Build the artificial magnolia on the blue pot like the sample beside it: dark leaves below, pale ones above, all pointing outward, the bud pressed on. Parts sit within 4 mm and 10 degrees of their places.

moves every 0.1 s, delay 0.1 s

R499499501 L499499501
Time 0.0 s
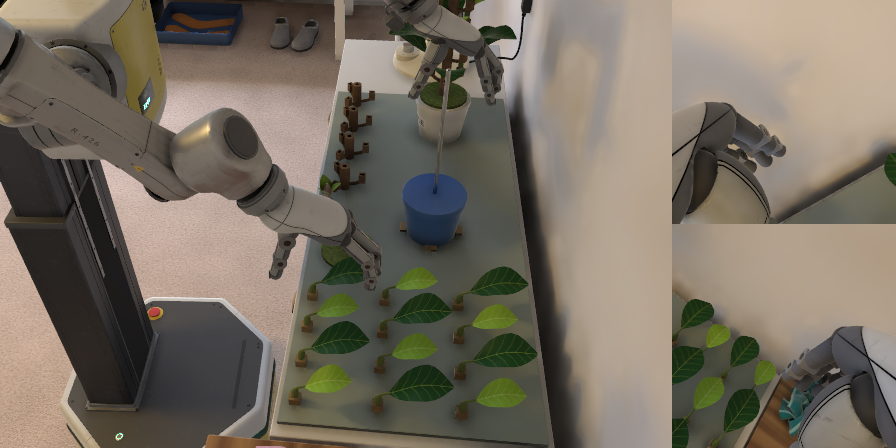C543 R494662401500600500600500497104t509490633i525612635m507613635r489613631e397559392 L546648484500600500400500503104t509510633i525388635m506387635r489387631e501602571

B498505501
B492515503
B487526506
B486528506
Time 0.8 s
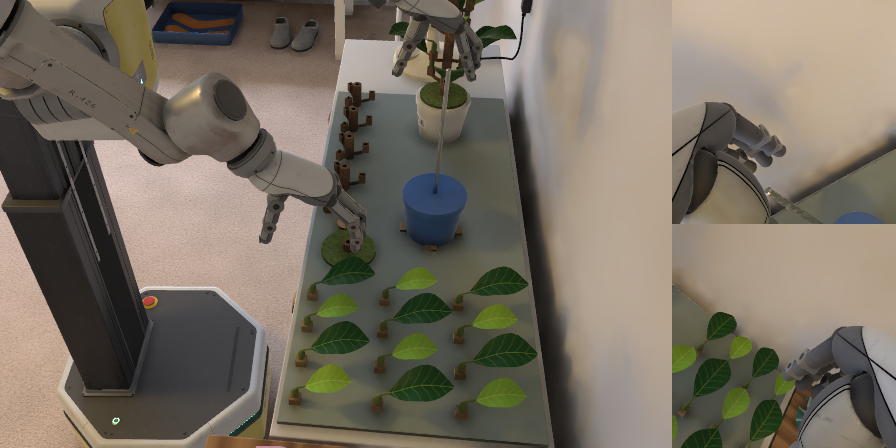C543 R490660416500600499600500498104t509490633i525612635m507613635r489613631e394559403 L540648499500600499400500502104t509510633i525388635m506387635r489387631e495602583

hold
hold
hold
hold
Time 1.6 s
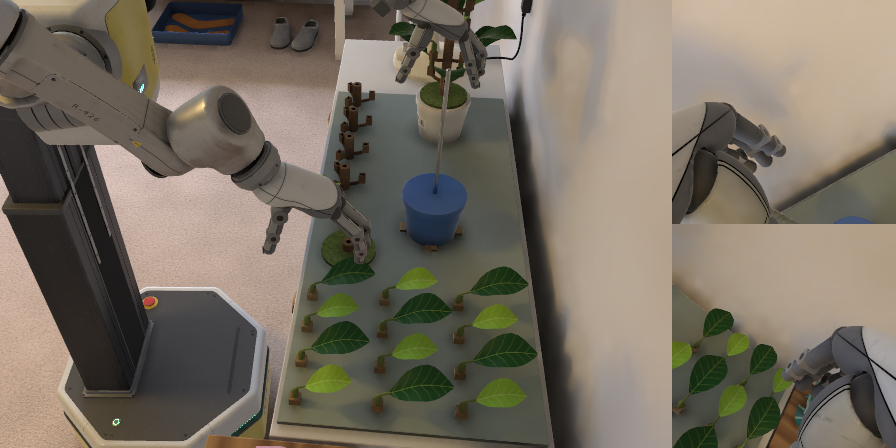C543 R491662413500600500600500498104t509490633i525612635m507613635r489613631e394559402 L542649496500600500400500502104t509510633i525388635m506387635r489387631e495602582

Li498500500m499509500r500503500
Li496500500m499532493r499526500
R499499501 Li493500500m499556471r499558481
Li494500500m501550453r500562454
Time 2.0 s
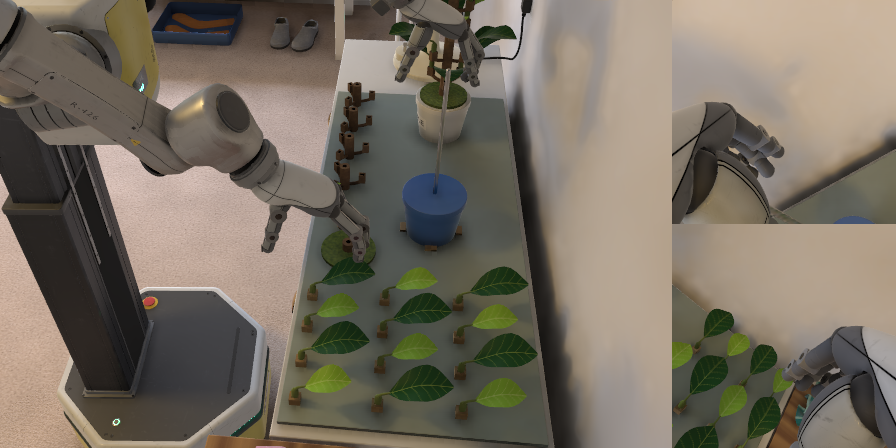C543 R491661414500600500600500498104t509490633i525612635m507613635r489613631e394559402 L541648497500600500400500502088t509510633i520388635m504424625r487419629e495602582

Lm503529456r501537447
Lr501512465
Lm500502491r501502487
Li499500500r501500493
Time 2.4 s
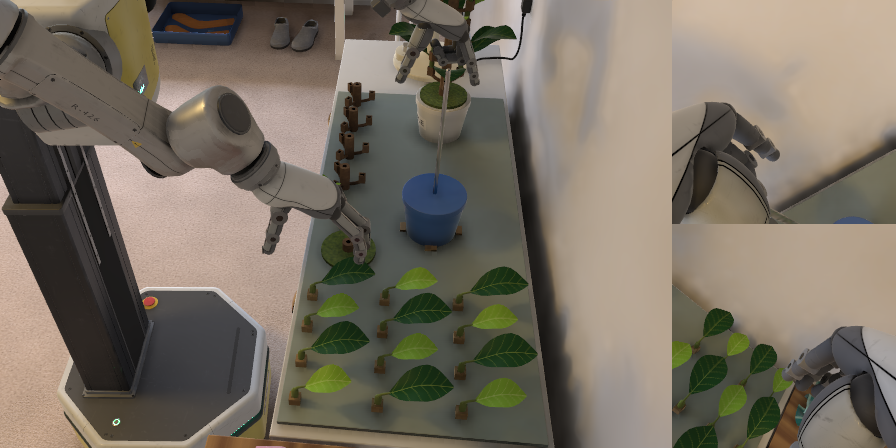C543 R491661413500600500600500498104t509490633i525612635m507613635r489613631e394559402 L541648496500600500400500502074t509510633i517388634m507453582r489457576e495602582

hold
Lm500500499
hold
Ri499500500m500496500
Ri497500500m499475496r499483501
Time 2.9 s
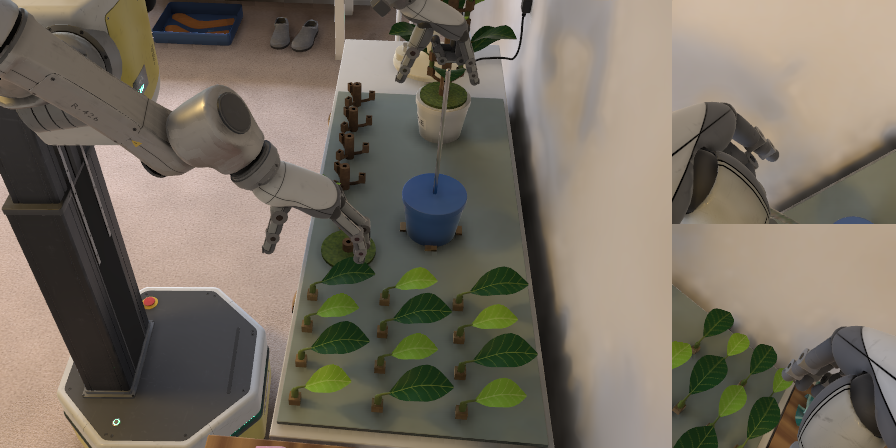C543 R491661413500600500600500498104t509490633i525612635m507613635r489613631e394559402 L542649496500600500400500502074t509510633i516388634m507453580r489456572e495602582

Ri494500500m499446477r499454491
Ri493500499m500444458r500435460
Rm501467455r501453443
R499499501m501488473r502481454
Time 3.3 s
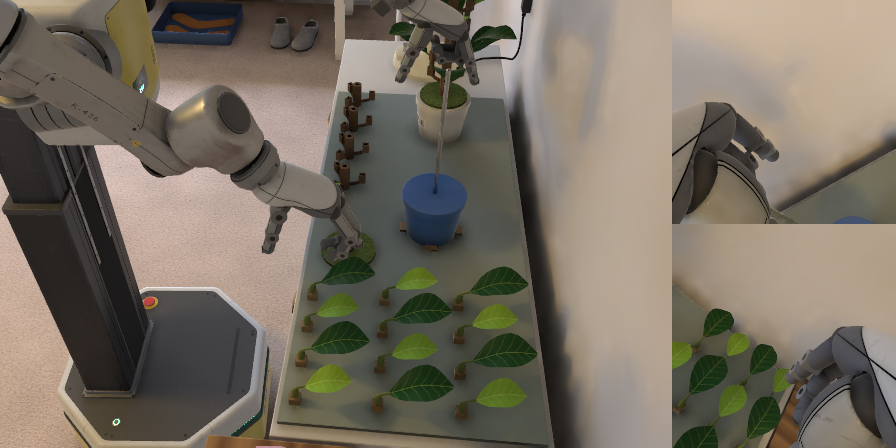C543 R491661413500600500600500498076t509490633i518612634m506552602r488551605e394559402 L541648496500600500400500502074t509510633i516388634m507453580r489456571e495602582

hold
Rm500499494r500500494
Rr500500498
hold
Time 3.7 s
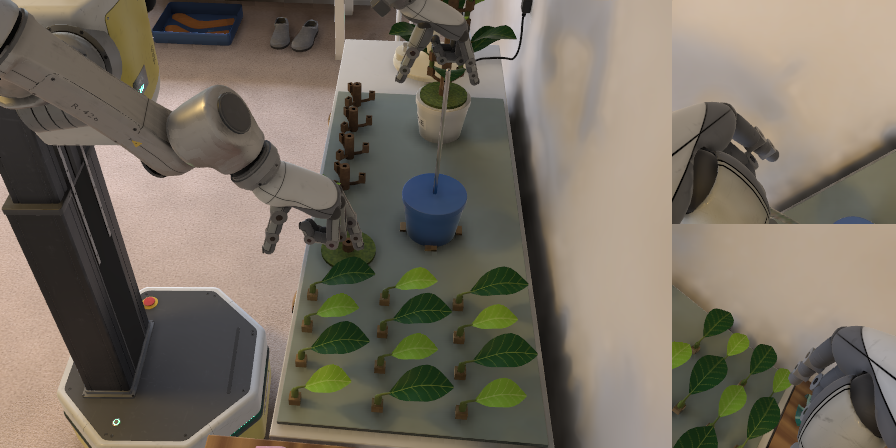C543 R491661413500600500600500498073t509490633i517612634m506547582r489544572e394559402 L541648496500600500400500502074t509510633i516388634m507453580r489456571e495602582

hold
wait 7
R500513497501502500500t501505501i500492502 L485502501496495509500t501495501i500506501
R501529493502504500500t501508501i499488502 L470507500492488519500t501492501i500510501
R505547489503504499500t502510500i500487501 L455512497489479529500t502490501i500511501
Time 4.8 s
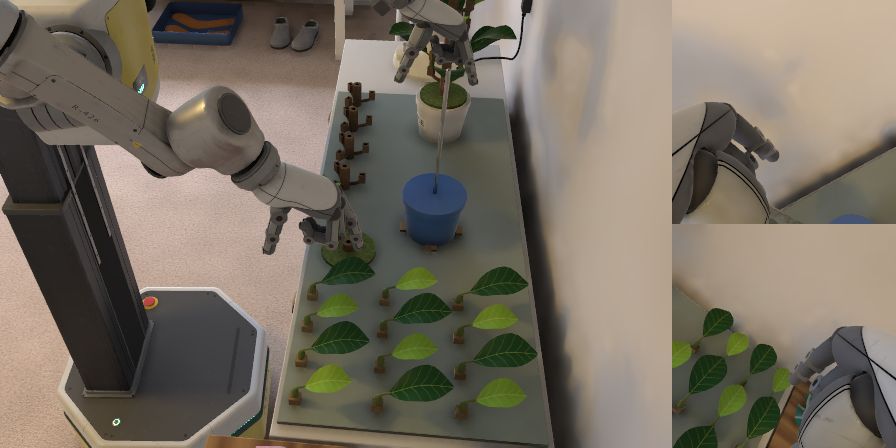C543 R491665413500600501600500496068t509493634i517608635m506547580r489544571e395566395 L537649497492600496400492497068t509507634i516392635m507453580r489456571e496604583

R510557490503503499500t502510500i500489500 L445515495488472537500t502490500i500510500
R519560498502496499500t502510500i500490500 L441516496490467540500t501491500i500510500
R527555508500488499500t502510500i500490500 L441516499494464541500t501491500i500510500e505531499
R536541520499478499500t502510500i500490500e521622465 L443515500499463541500t501491500i500510500e504529499
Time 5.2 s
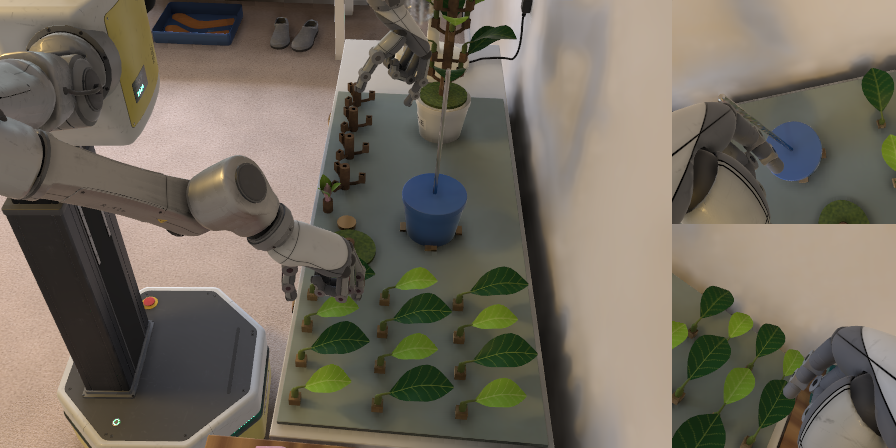C543 R498688410500600505600500498047t511506634i516592636m506547580r489544571e401603373 L514655493453583470425444465049t511494634i516406635m507453580r489456571e498615583

R542528533498468499500t502510500i500489500 L445514499503463540500t502491500i500510500
R548514544496460498500t502510500i500489500 L449513498507463540500t501491500i500505500
R551507548495457497500t502509500i500489500 L452513498511463540500t500502500i500501500
R551506547496455496500t501508500i500494499 L456512498515465540500t500488498i501515497m500500499r500500498
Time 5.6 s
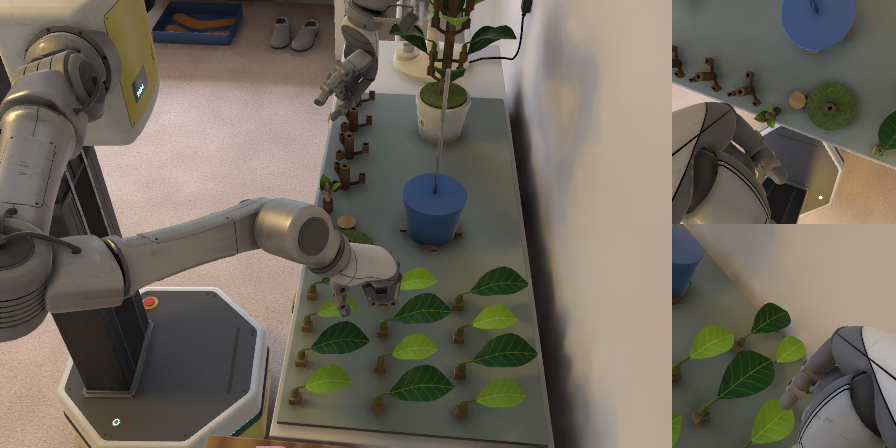C543 R516700423499600502590500543028t513519634i517578636m506547580r489544571e420637371 L492659491439554443491423437033t513484634i516416636m507453580r489456571e499631585

R549511544497453497500t501507500i500494499 L459511497518467540500t500502500i500502500m500500501r500501500
R547519540498453497500i500499500 L465509496521469540500t500499500m500500501
R546527537500453497500t500511498i501485497m500500498r500500499 L471507496523470540500t500501500i500496501r500500501
R545536533500453498500t500499500i499500500m500499500r500499500 L481507496524473542500i500498500
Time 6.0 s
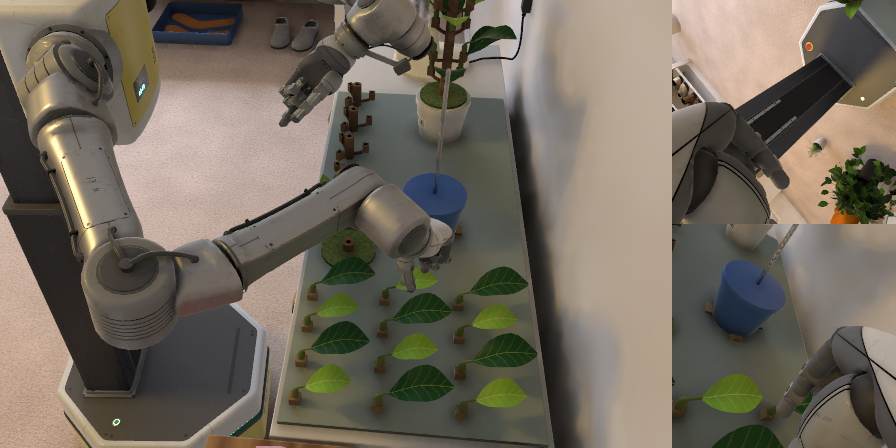C543 R537706440503600499544500590017t515527634i517573635m507547580r489544571e450652386 L477663488445539427558456432031t513483634i516419635m507453581r489457571e497648587

R542540529500455499500t500500501i499501501m500500501r500500501 L491507497523476543500
R532543523500465500500t500507499i501495499m500500501r500500499 L502509499522478545500
R520543515500476500500t503527491i505474490m500500497r500500497 L510511501520480544500
R508537505499488500500t500500501i500503500m500500499r500501500 L512512502516484538500
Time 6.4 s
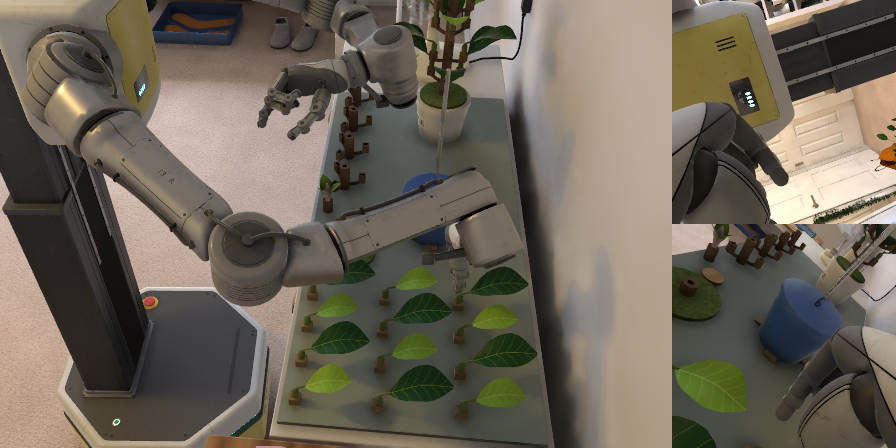C543 R553724451502600503489497599006t516533633i518564634m507547580r489543571e475661413 L476666487449533421586522454029t513481634i516418635m507453581r489457571e492664591

R500528500t498491502m500500501r500500501 L510511502511488530500
R498516497t498488503i498515504 L505507502505493517500
Rt499495501i498505501
L499500501500499501500
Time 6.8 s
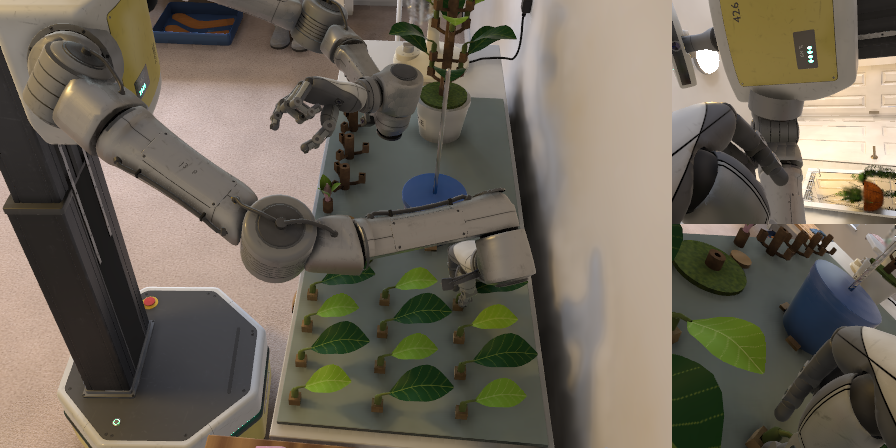C543 R554734452502600503482497598011t515531634i517570635m507547580r489544571e477664418 L480670487450526418578556471029t513481634i516418635m507453581r489457571e488673594

hold
hold
hold
hold
R497498501 L498498502
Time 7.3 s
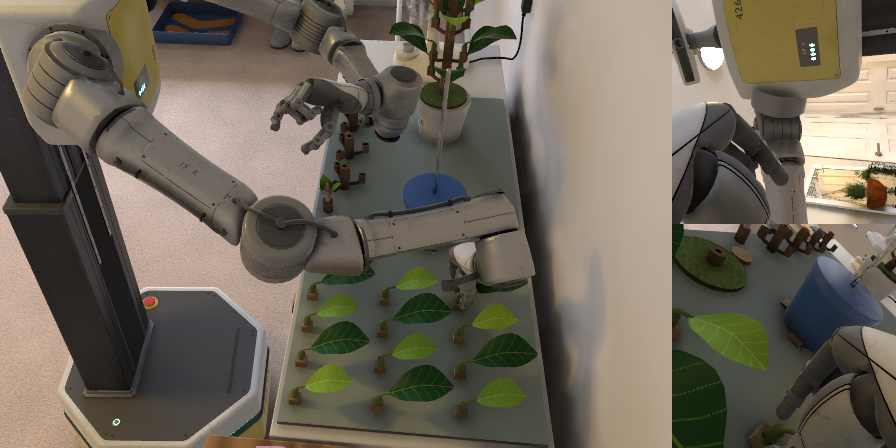C543 R554734452502600502482498598013t515530634i516571635m507547580r489543571e477664418 L480670487450526417577557471029t513481634i516418635m507453581r489457571e487673594

R497497502 L497498503
R497497502
hold
L499499501
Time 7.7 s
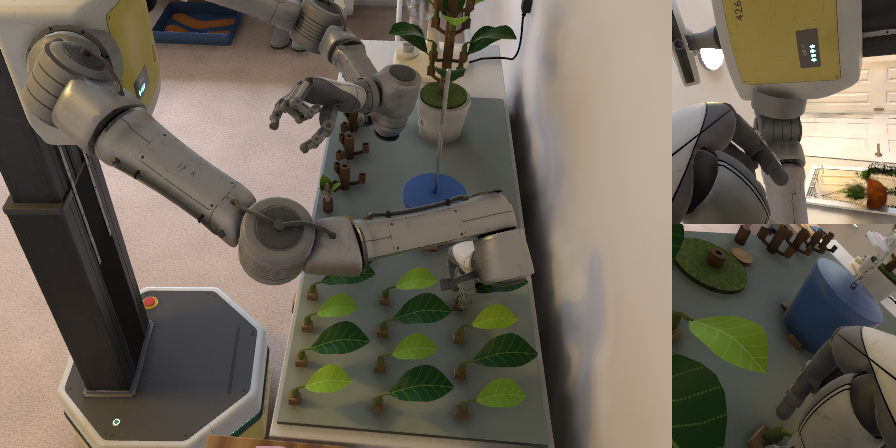C543 R554734452502600502482498598013t515530634i516571635m507547580r489543571e476664417 L480670487450526417577557471029t513481634i516418635m507453581r489457571e487673595

hold
L501502501502499502500
L507513501507493509500
L514525501513486517500
L520535502519479526500
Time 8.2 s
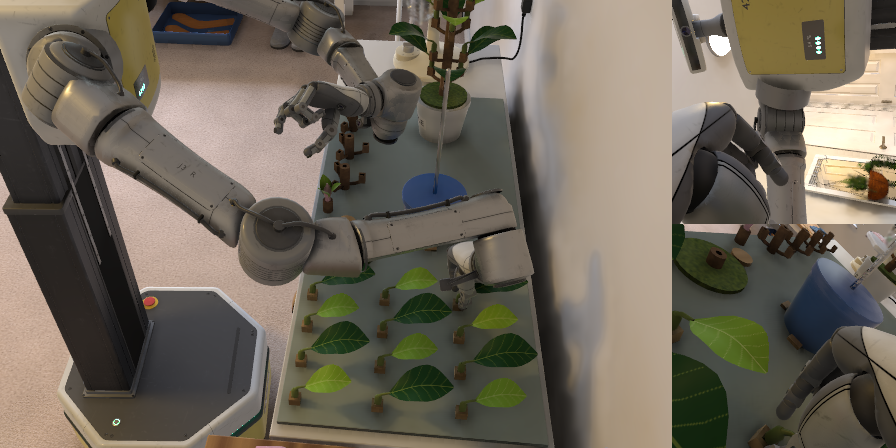C543 R554734452502600502482498598013t515530634i516571635m507547580r489543571e476664417 L482673487453528416574565480029t513481634i516418635m507453581r489457571e486675596

L524540504524473532500
L525541505527471535500
L524540506528472536500
L523542505529473536500
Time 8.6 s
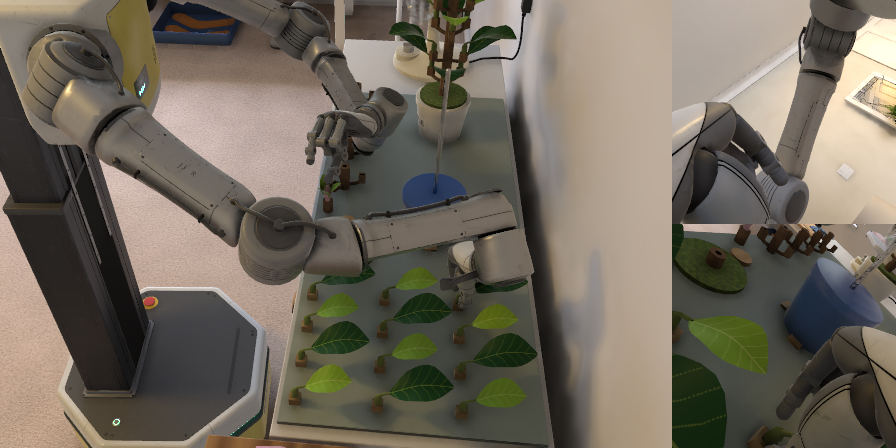C543 R554733452502600502482498598013t515530634i516571635m507547580r489543571e476664417 L494692488470543415529589535029t513481634i516418635m507453581r489457571e476685611

L521541505529472535500
L515528503529468532500
L508514501528465529500
L503504500526462527500
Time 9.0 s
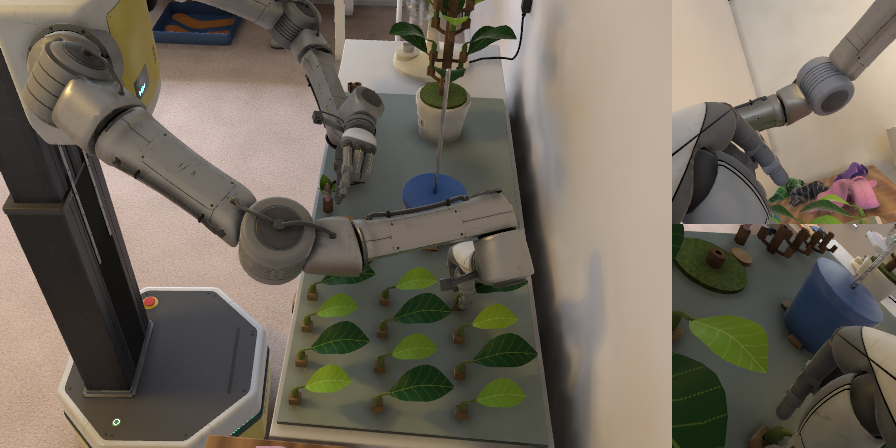C543 R554734452502600502482498598013t515530634i516571635m507547580r489543571e476664417 L501706489479564426467567567029t513481634i516418635m507453581r489457571e472683622

L501502500523459527500
L500501500520457525500e510495489
L499504499517455523500
L500507499514453521500e506521455
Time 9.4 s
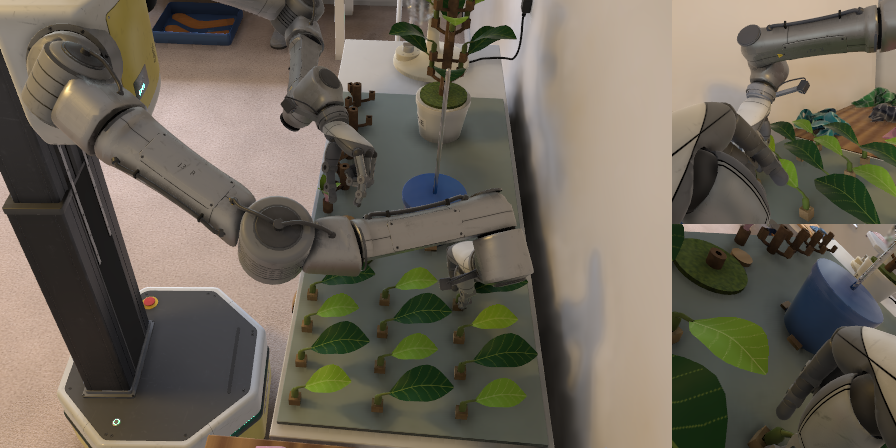C543 R554733452502600502482498598013t515530634i516571635m507547580r489543571e476664418 L503708489491577437419531550029t513481634i516418635m507453581r489457571e474680623

L499512499511451518500e501530442
L498519498509451514500e494535434
L498528498508455511500e486536434
L498535499507465507500e482530448
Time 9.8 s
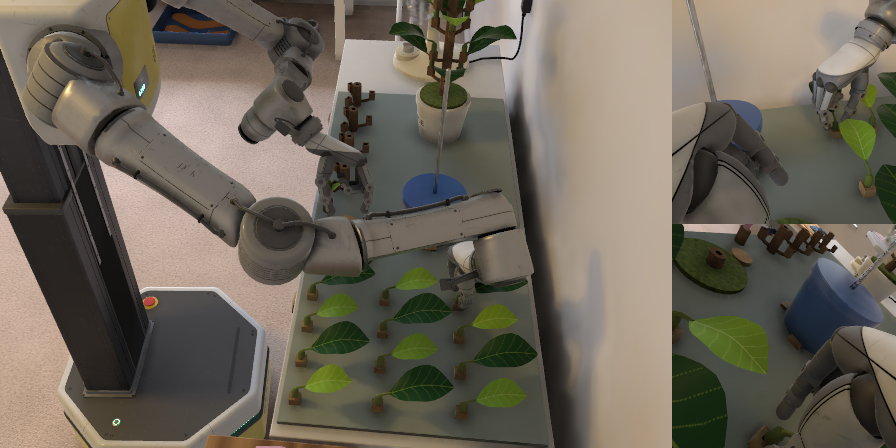C543 R554733452502600502482498598013t515530634i516571635m507547580r489543571e476664417 L504717489511586450402502481029t513481634i516418635m507453581r489457571e472695596

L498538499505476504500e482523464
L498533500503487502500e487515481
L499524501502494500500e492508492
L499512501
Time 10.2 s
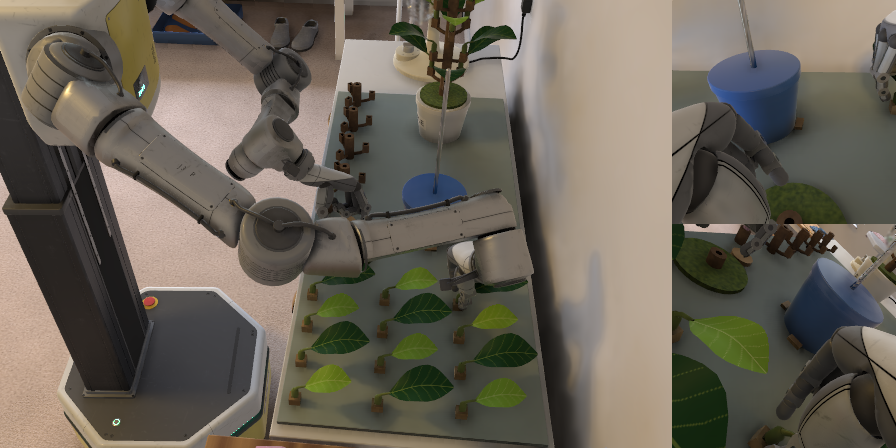C543 R554734452502600502482498598013t515530634i516571635m507547580r489543571e476665418 L504730489518589457409499460029t513481634i516418635m507453581r489457571e467701587

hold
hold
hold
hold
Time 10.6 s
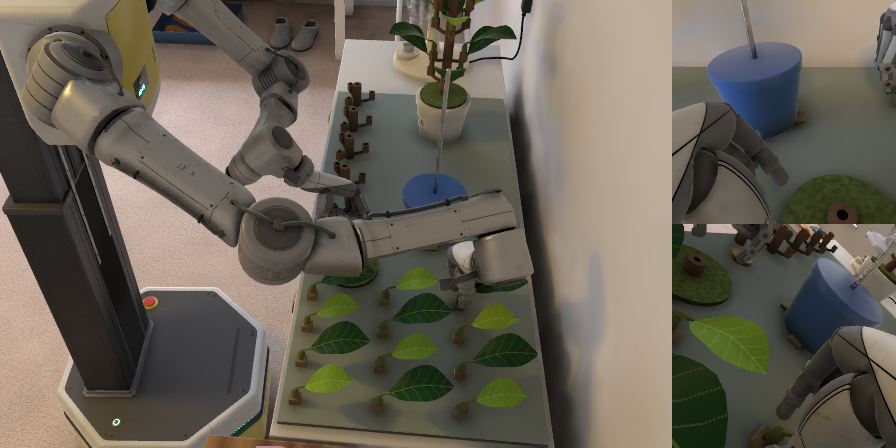C543 R554734452502600502482498598013t515530634i516571635m507547580r489543571e476664418 L504732489519589458409500459029t513481634i516418635m507453581r489457571e466702586

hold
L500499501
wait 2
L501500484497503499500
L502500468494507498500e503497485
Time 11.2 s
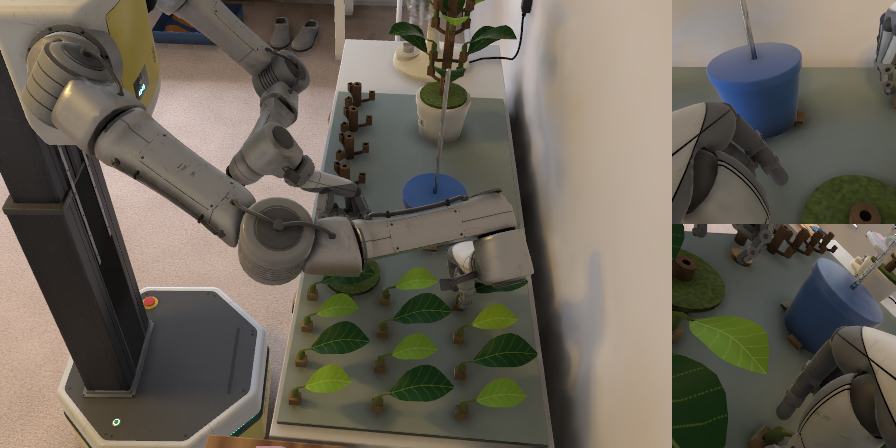C543 R554734452502600502482498598013t515530634i516571635m507547580r489543571e476664418 L504732489519589458409500459029t513481634i516418635m507453581r489457571e466702585

L502501463493508497500e504496483
L502501470494506498500e503497486
L500500482496504499500
hold
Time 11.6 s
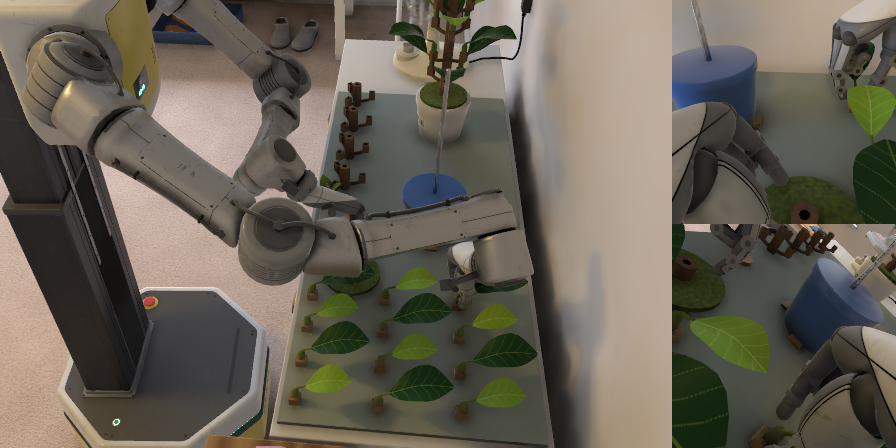C543 R554734452502600502482498598013t515530634i516571635m507547580r489543571e476664418 L505732474517584449405500468029t513481634i516418635m507453581r489457571e467701579

hold
hold
L500506501t500499500i500501500
L500512501t501496500i500505500
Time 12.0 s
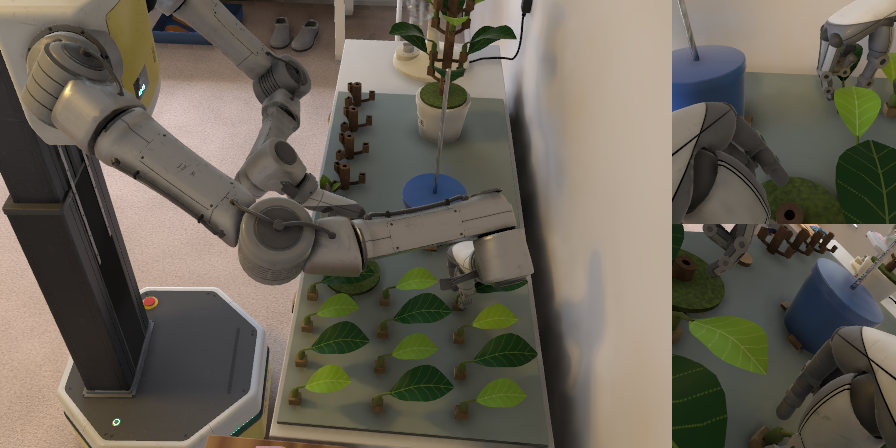C543 R554733452502600502482498598013t515530634i516571635m507547580r489543571e476664418 L505732474517584448405500469029t513481634i516418635m507453581r489457571e467701579

L499511501499500499500
L499507501t501496500i500505500
Lt501497500i500505500
hold
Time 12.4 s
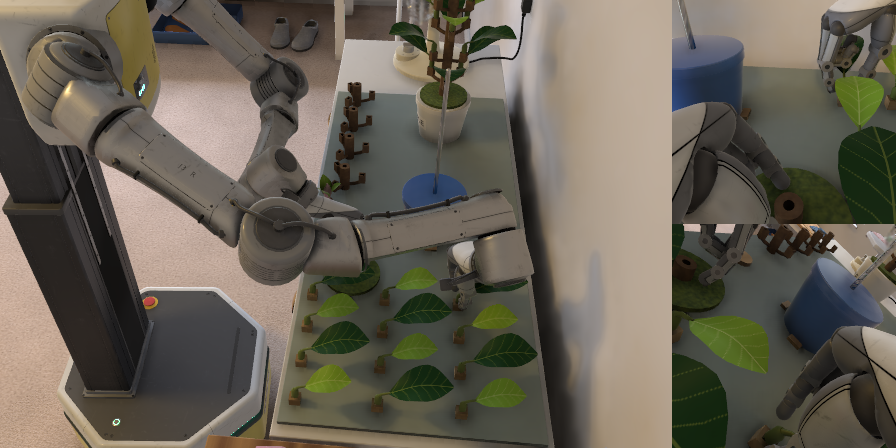C543 R554733452502600502482498598013t515530634i516571635m507547580r489543571e476664418 L505737474517584448405500469022t514476634i517423635m507453581r489457571e465703580

L499499501t500497500i499505500
Li500505500
Lt500497501i500505500
Lt500497501i500505500
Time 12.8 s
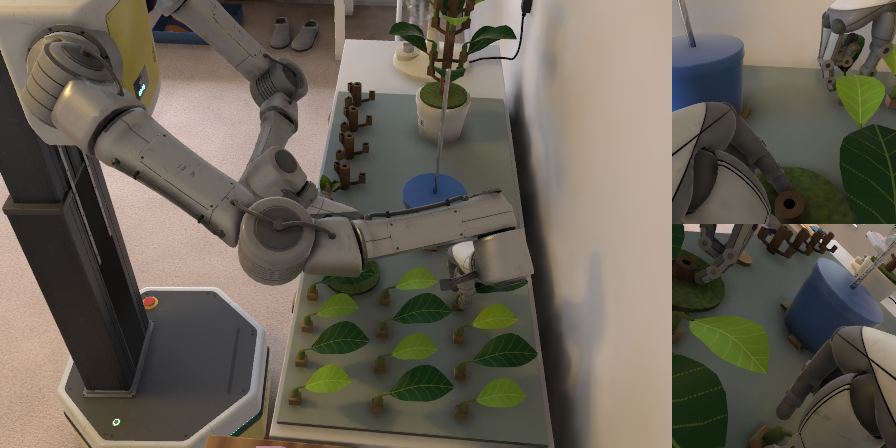C543 R554734452502600502482498598013t515530634i516571635m507547580r489543571e476664418 L505737474517583448405500469017t515474634i516428636m507453581r489457571e465703580

Lt500496500i500505500
Lt501494500i500506500
Lt501494500i501506500
Lt500497499i500503499m500500499
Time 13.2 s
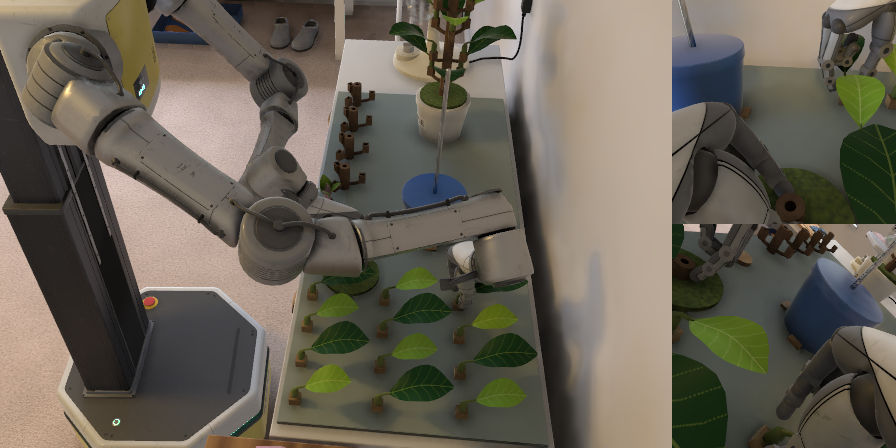C543 R554734452502600502482498598013t515530634i516571635m507547580r489543571e476664418 L505737474517583448405500469011t515470635i517434636m507453581r489457571e465703580

Lt500493498i501507497m500500498r500500498
Lt501489497i502511496m500500496r500500497
Lt501488497i502511496r500500497
L499497501t501487497i502512497m500500497r500500497
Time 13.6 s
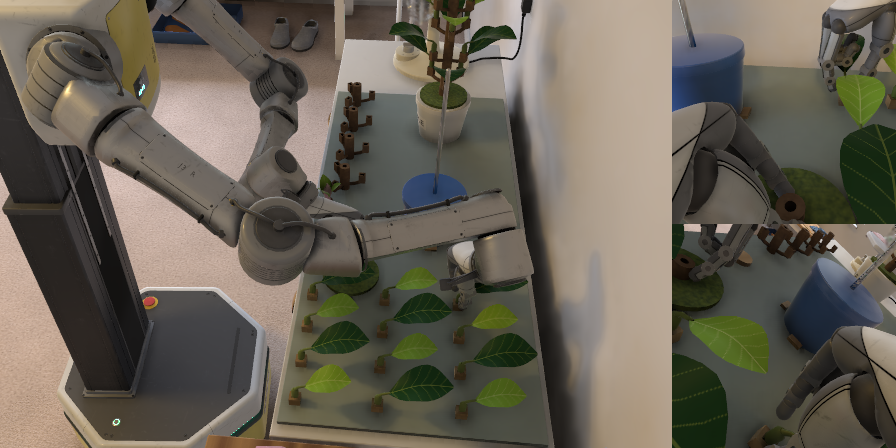C543 R554734452502600502482498598013t515530634i516571635m507547580r489543571e476664418 L505737474517583448405500469009t515469634i517435635m507453578r489457569e465703580

L500488503t501488497m500500497r500500497e506494500
L502476506t501488497m500500497r500500497e511490503
L509464514501502500500t501488497i502512496m500500497r500500497e516485512
L515457523501504501500t501488497m500500497r500499497e520480521
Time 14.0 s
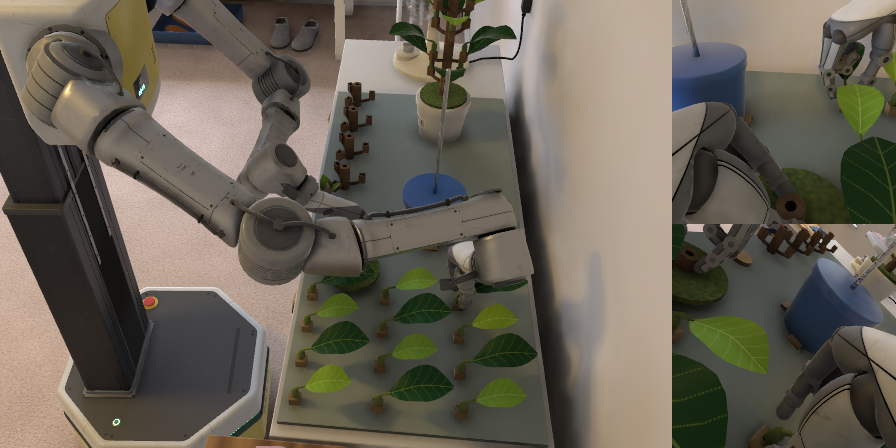C543 R554734452502600502482498598013t515530634i516571635m507547580r489543571e476665418 L506731475517583448405500469009t515469634i517435636m507452574r489456565e469700582

L519447525501505501500t501488497m500500497r500499497e523474524
L519441523501504500500e524471519
L517437517500503500500t501488497m500500497r500499498e524469512
L515435512500503500500e524467506
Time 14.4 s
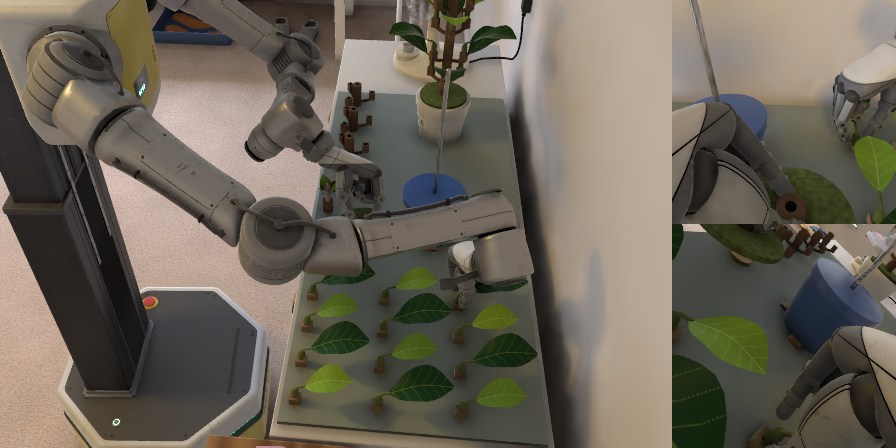C543 R554734452502600502482498598013t515530634i516571635m507547580r489543571e476664418 L514709485514584448403500475009t515469634i518436636m507452571r489455562e478688590

L514433507e523466500
L513433504499502499500t501488497i501511496m500499498r500499499e522464495
L511433501e521463492
L511432500e520462489
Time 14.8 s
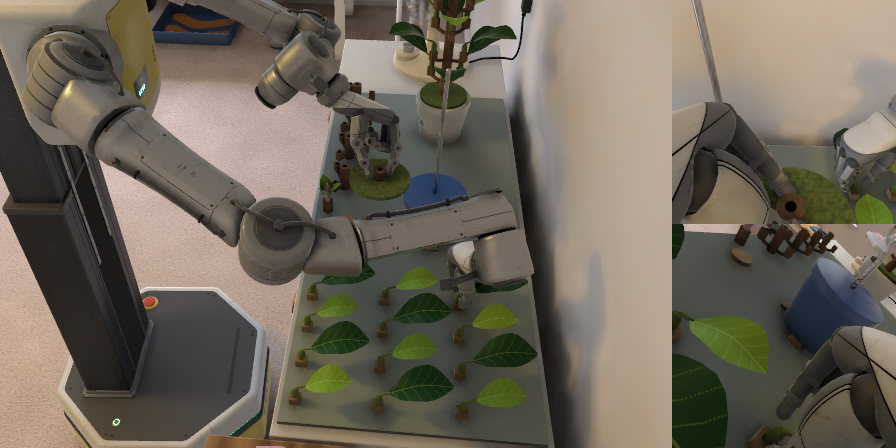C543 R554734452502600502482498598013t515530634i516571635m507547580r489543571e476664418 L520682487512584447402500478009t515469634i517436636m507452568r489454560e487674589

L512432501499500500500e518462488
L515434504e517459492
L520437510499499499500e514460496
L525440516499497499500e512460501
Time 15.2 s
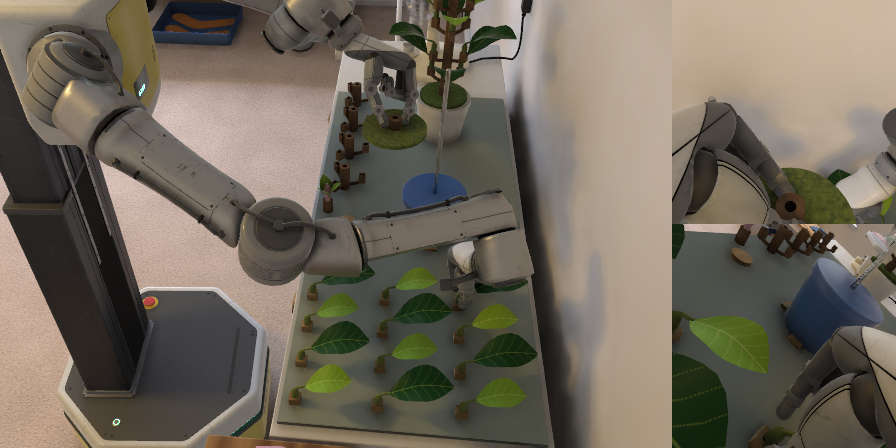C543 R554734452502600502482498598013t515530634i516571635m507547580r489543571e476664417 L526655487512583446402500478009t515469634i517436635m507451568r489454560e494657585

L531451525500496500500
L535465532500495500500
L534482533500495499500
L529497530501495499500
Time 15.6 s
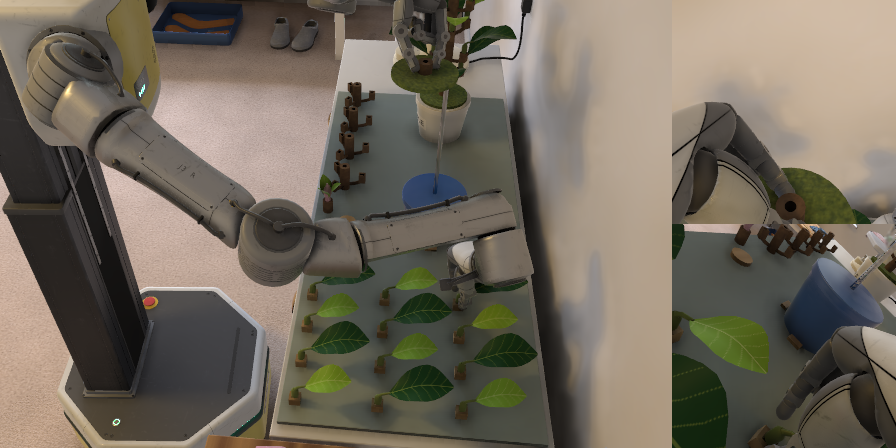C543 R554734452502600502482498598013t515530634i516571635m507547580r489543571e476665417 L540637498515583447404500473009t515469634i517436635m507451568r489454560e497647590

L518509520
L507515510500498500500
L500512503
hold
